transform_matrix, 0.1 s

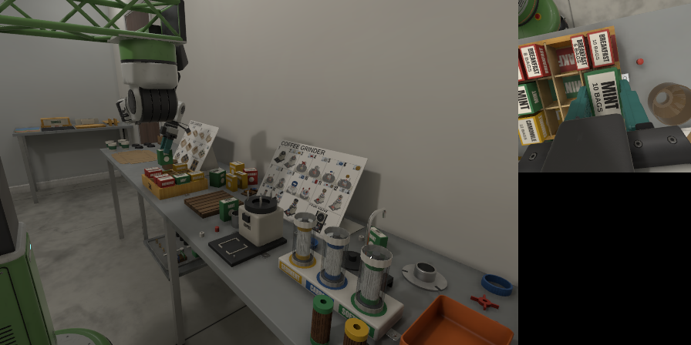R 542 571 169, -36 0 -93, 0 100 0, 41. Base. Camera 75 -808 483, 59 75 -30, 79 -62 1
matrix: -0.933 -0.002 -0.361 0.542 -0.001 1.000 -0.001 0.571 0.361 0.000 -0.933 0.169; gripper: 0.041
base: 0.000 0.000 0.000

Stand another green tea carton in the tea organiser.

matrix: -0.932 -0.002 -0.362 0.543 -0.001 1.000 -0.002 0.571 0.362 -0.001 -0.932 0.139; gripper: 0.038
